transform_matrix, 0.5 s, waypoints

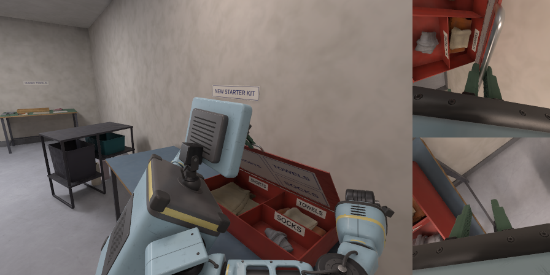R 687 -235 1014, 34 0 -94, 1 -100 1, 36. L 467 200 1274, 71 1 -70, 68 27 69, 10. Base. Camera -3 -650 1561, 27 93 -26, 96 -27 1
right matrix: 0.939 0.007 0.343 0.687 0.009 -1.000 -0.004 -0.235 0.343 0.007 -0.939 1.014; gripper: 0.036
left matrix: -0.194 0.676 0.711 0.467 0.964 0.265 0.011 0.200 -0.181 0.687 -0.704 1.274; gripper: 0.010
base: 0.000 0.000 0.000

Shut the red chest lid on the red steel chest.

right matrix: 0.939 0.007 0.343 0.687 0.009 -1.000 -0.005 -0.233 0.343 0.007 -0.939 1.014
left matrix: -0.199 0.715 0.670 0.453 0.963 0.268 0.000 0.195 -0.180 0.645 -0.742 1.262; gripper: 0.000
